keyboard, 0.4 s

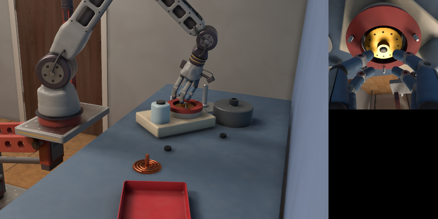R 85 441 1371, -30 94 17, -49 0 -87, 33, tips 19 -24 146, 18 25 146, -18 24 147, -18 -24 147. Camera 551, 1 34 94, 100 -4 0

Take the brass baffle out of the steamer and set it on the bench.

> f13
